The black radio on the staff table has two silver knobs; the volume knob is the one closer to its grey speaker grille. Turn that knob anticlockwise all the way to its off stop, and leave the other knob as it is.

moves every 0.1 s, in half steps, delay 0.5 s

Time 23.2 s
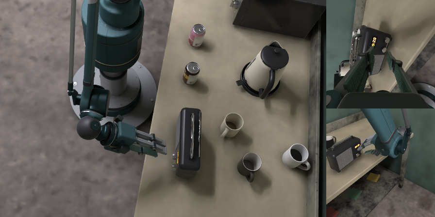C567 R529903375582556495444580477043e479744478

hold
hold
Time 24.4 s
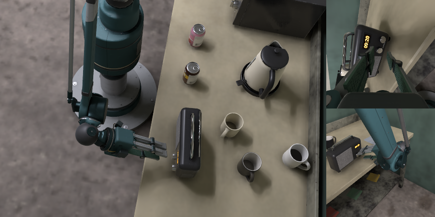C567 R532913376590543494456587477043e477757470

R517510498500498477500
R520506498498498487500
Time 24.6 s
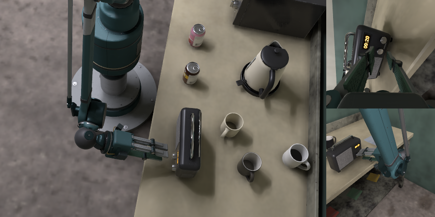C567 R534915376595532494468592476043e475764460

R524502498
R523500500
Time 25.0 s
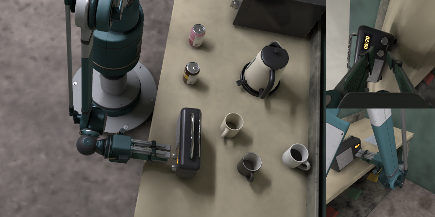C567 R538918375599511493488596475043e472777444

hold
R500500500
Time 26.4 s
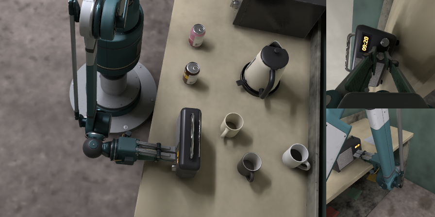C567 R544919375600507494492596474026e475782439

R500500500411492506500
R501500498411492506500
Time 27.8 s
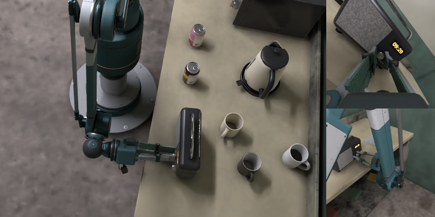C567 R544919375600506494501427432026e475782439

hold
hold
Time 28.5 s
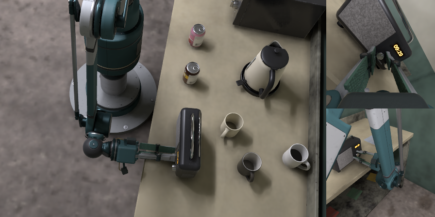C567 R544919375600507494502420439034e475782440

R470480503502500532500
R468476502502500532540
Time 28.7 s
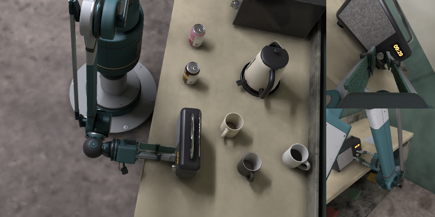C567 R544919375600507494502420439034e475782440

R468470502502500532540
R467466501501502531540
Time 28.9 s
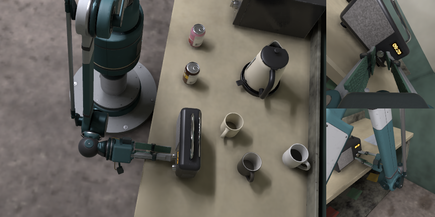C567 R538918375599508494503420440034e473781440

R467462504501502531540
R466460503501502531526
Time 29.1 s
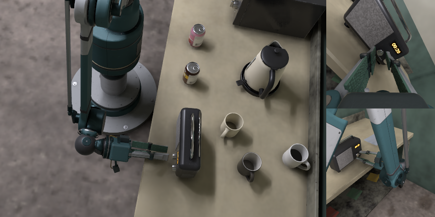C567 R535917376598519495511422439034e472775446

R470462503501502526500
R478468501500504519500
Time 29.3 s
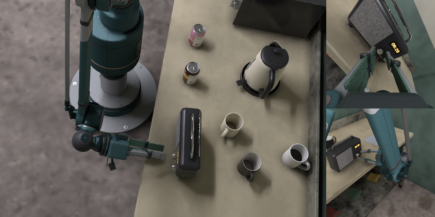C567 R532914376595530495521424438034e472768456

R490482501499502509500
hold
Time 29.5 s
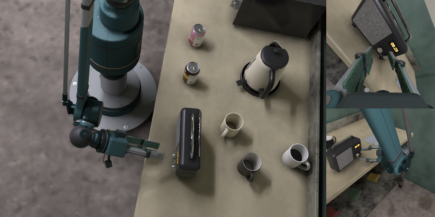C567 R528910376591541496530427438065e474760466

R501502498
R500500500500502500500
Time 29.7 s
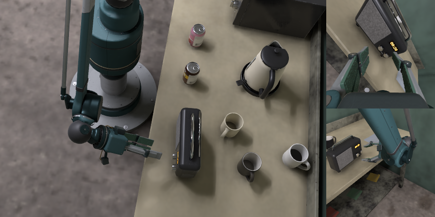C567 R524905376586551496538432438081e475754476

hold
hold
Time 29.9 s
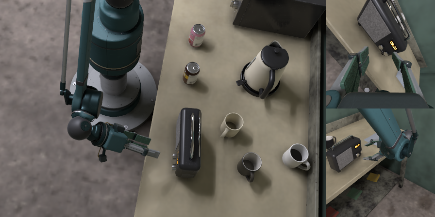C567 R522902377583556496542434437081e477750483

hold
hold
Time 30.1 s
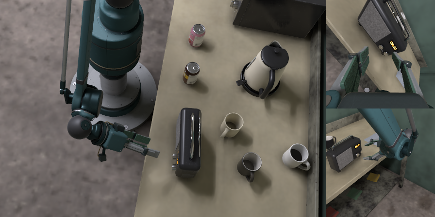C567 R522902377582556496542434437081e477749485

hold
hold
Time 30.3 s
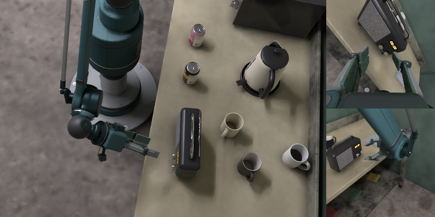C567 R522902377582557495542434437081e477749485

hold
hold
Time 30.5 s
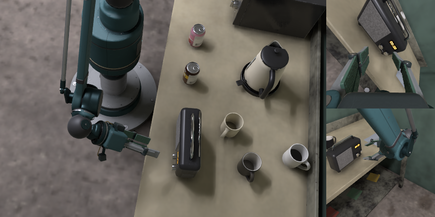C567 R522902376582557495541434437081e477749485

hold
hold
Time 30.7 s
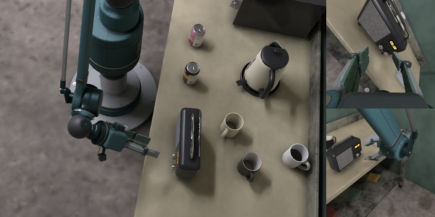C567 R522902377582557495541434437081e477749485

hold
hold
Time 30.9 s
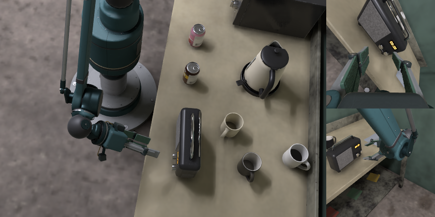C567 R522902377582557495541434437081e477749485

hold
hold
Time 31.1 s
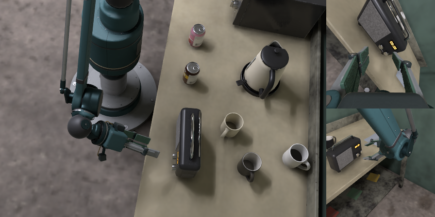C567 R522902377582557495541434437081e477749485

done
